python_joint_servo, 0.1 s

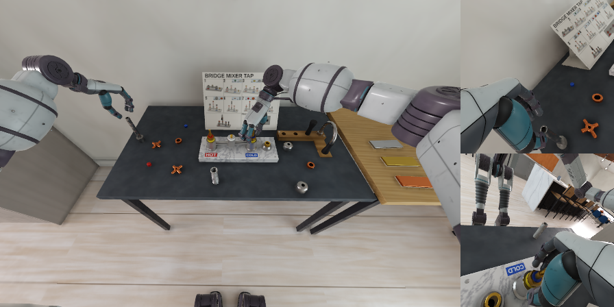R joints 107 34 -93 78 122 -80 -94, 722 -96 893, 1 1 -100, -67 75 0, 45, tips 21 25 153, 34 90 155, 9 91 154. L joints 65 58 -24 88 71 -71 -10, 785 502 976, 0 0 -100, -93 36 0, 34, tips 21 -31 153, 34 -85 155, 9 -85 154. Torso joints 458. Base. Head 1 52. Camera 204 1 1409, 62 1 -78, 2 -100 0
right.servo_j([1.859, 0.593, -1.631, 1.358, 2.135, -1.396, -1.646])
right.gripper.move(0.045)
right.move_thumb(0.021, 0.025, 0.153)
right.move_index(0.034, 0.090, 0.155)
right.move_middle(0.009, 0.091, 0.154)
left.servo_j([1.139, 1.021, -0.420, 1.532, 1.233, -1.243, -0.182])
left.gripper.move(0.034)
left.move_thumb(0.021, -0.031, 0.153)
left.move_index(0.034, -0.085, 0.155)
left.move_middle(0.009, -0.085, 0.154)
torso.move(0.458)
base.move(0.000, 0.000, 0.000)
head.move(0.017, 0.901)

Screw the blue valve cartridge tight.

right.servo_j([1.883, 0.479, -1.659, 1.249, 2.097, -1.654, -1.983])
right.gripper.move(0.038)
right.move_thumb(0.022, 0.032, 0.152)
right.move_index(0.034, 0.086, 0.154)
right.move_middle(0.009, 0.088, 0.153)
left.servo_j([1.141, 1.022, -0.418, 1.535, 1.235, -1.245, -0.181])
left.move_thumb(0.022, -0.031, 0.153)
left.move_index(0.033, -0.085, 0.155)
torso.move(0.456)
